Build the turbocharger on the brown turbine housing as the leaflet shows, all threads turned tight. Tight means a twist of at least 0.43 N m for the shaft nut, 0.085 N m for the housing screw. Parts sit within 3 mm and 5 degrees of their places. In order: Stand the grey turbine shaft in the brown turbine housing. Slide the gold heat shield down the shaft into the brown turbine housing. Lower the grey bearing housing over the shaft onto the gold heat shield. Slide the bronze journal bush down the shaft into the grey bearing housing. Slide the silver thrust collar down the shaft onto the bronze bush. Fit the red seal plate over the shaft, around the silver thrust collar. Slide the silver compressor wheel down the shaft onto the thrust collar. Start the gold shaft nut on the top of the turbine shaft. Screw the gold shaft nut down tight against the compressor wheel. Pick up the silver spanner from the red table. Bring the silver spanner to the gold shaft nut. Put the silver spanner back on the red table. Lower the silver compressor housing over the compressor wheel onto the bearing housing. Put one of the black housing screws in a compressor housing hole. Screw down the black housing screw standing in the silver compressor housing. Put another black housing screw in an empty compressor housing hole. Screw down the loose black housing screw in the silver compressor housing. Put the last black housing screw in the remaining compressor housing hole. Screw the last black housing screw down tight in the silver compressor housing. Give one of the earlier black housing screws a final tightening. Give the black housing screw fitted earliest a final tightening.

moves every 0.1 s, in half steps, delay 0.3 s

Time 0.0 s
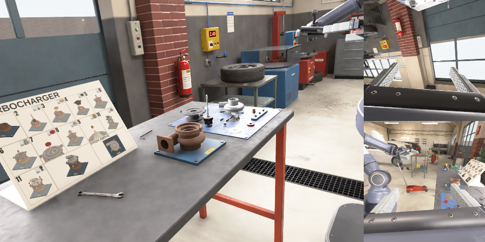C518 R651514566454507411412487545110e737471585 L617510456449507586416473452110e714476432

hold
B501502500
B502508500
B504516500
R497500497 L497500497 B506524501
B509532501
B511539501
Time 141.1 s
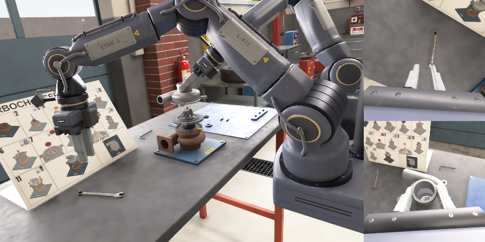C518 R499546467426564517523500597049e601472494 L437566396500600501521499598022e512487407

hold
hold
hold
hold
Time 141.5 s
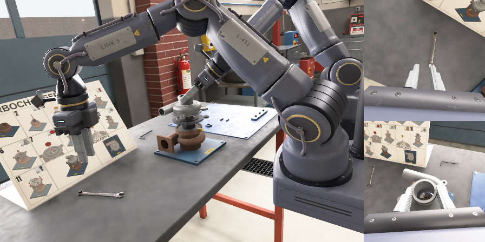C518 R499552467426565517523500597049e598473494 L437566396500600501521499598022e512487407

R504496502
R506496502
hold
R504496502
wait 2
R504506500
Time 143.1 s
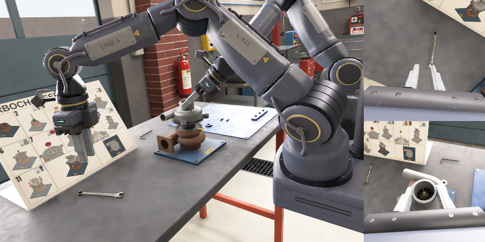C518 R499557467426565517523500597049e595474494 L437566396500600501521499598022e512487407

R503498499500498500517
hold
R504498502
hold
hold
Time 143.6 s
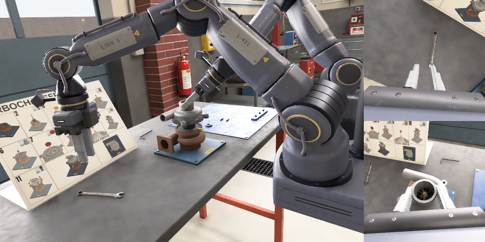C518 R499557467426565517522500597049e595474494 L437566396500600501521499598022e512487407

hold
hold
R502498501
hold
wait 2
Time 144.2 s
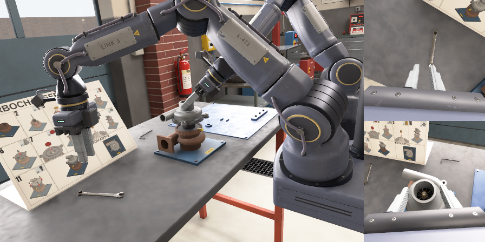C518 R499557468426565517522500597066e596474495 L437566396500600501521499598022e512487407

R503470499
R506444502500500500460
R524436514502492494460
R543452531505484487460
R564486549508474480465
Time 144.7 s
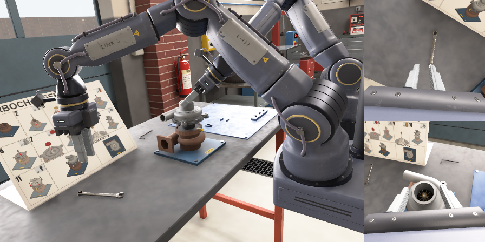C518 R499552468426565517522500597066e599473494 L437566396500600501521499598022e512487407

R579522561511468474500 L502498501
R587544567510464472500
R588546565510464472500
R590546566510464472500
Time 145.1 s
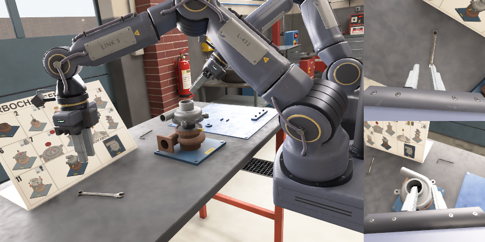C518 R511548477432573509506493600022e615470499 L437566396500600501521499598022e512487407

R590546566512464470500
R589546568511464470500
R589546568511464470500
R590546570510464472500
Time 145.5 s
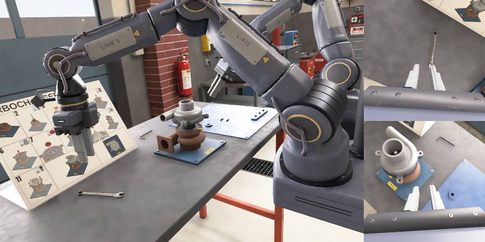C518 R528558490447585500480488597022e627472506 L437566396500600501521499598022e512487407

R589544568512464472500
R589542568512464472500
R589542568511464470500
R590544570511464470500
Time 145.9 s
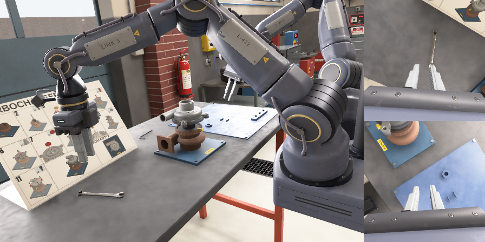C518 R546567504466594495454488588022e635476511 L437566396500600501521499598022e512487407

R589544572511464470500
R586546569512466472500
R579550561510470476500
R551552539507480483500
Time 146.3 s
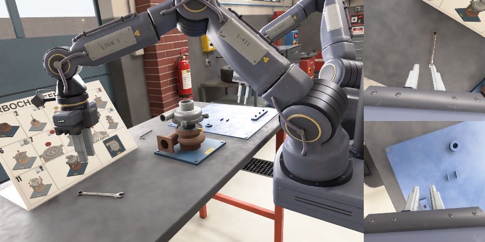C518 R564576518487599496431494573022e639479515 L437566396500600501521499598022e512487407

R525550517504490491500
R507532503
R503512499
hold
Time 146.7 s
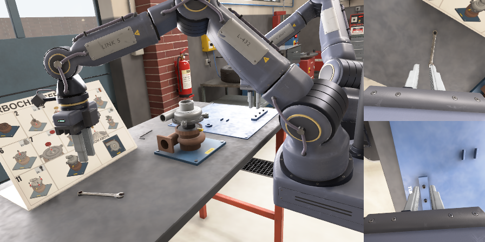C518 R575587527500600500421500561022e639483520 L437566396500600501521499598022e512487407

hold
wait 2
R500498500
hold
hold
